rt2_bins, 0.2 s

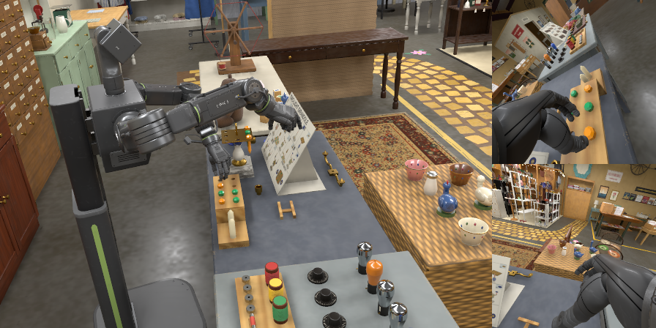R 501 -360 398, 21 44 -87, 90 -44 0, 53, tips 12 -5 104, 12 84 105, 5 37 62, -8 34 55, -18 33 50. L 350 -89 136, 0 0 -100, -27 96 0, 33, tips 13 -17 105, 20 -62 105, 5 -62 105, -8 -34 55, -18 -33 50. Base. Camera -21 -1568 961, 27 84 -46, 94 -34 -7

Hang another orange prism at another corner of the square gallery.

0 128 128 128 128 128 128 88 128 128 128 128 128 128 128 128 128 128 128 128 128 128 128 128 128 116 128 128 128 152 128 128 128 128 128 128 128 128 128 128 128 128 128 128 128 128 128 128
